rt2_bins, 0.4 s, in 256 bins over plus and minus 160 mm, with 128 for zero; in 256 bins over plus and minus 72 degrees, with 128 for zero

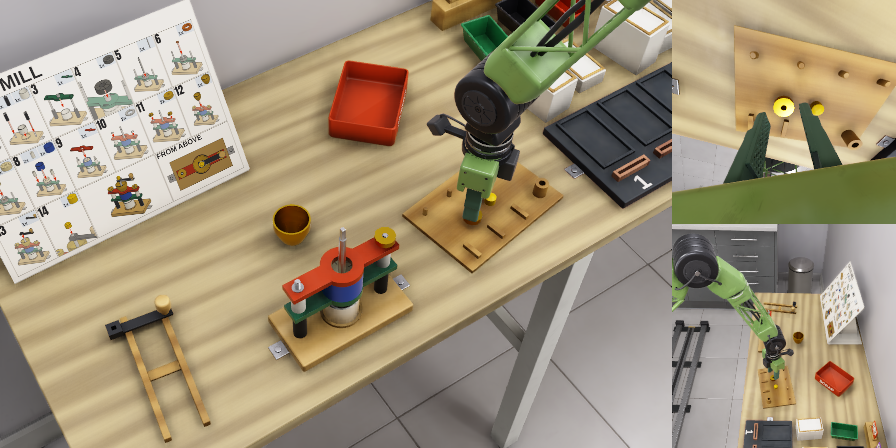R 805 -137 42, 0 0 -100, 14 -99 0, 39. Base. Camera 576 704 1099, 30 -53 -79, -87 -50 1

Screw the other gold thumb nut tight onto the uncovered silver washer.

0 128 128 117 128 128 128 159 128 128 128
